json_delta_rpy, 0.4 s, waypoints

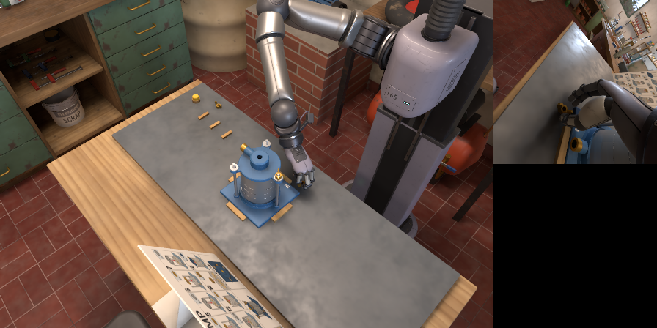R 416 -73 905, 0 -1 -100, 29 96 -1, 25, tips 13 20 105, 20 59 105, 5 58 106, -8 33 55. Base. Camera 937 292 1755, -41 -47 -78, -73 68 -3

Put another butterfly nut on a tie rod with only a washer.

{"arm": {"position": {"x": -0.3, "y": 3.3, "z": -17.1}, "rotation": {"roll": 0.1, "pitch": 0.1, "yaw": -0.1}, "thumb": {"thumb_x": 0.1, "thumb_y": 0.3, "thumb_z": 0.0}, "index": {"index_x": 0.0, "index_y": -0.4, "index_z": 0.0}, "middle": {"middle_x": 0.0, "middle_y": -0.4, "middle_z": 0.0}, "ring": {"ring_x": 0.0, "ring_y": -0.1, "ring_z": 0.0}}, "base": {"forward": 0.0, "left": -0.2, "turn_left": 0.0}}
